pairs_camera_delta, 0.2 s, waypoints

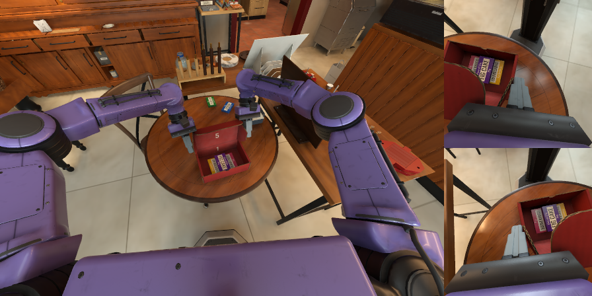R 115 -63 655, 9 90 42, -96 20 -21, 0. L -130 4 607, 22 87 45, -94 32 -15, 0. Base. Head -4 55. Camera 658, 0 -57 -82

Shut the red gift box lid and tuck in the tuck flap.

R: position x=-15 y=+10 z=-1 rotation rx=-0.3 ry=-0.6 rz=+0.8 | L: position x=+17 y=+1 z=+5 rotation rx=+0.4 ry=+0.5 rz=-1.3 | base forward=+0 left=+0 turn_left=+0.0 | head pan=-0.1 tilt=-0.1
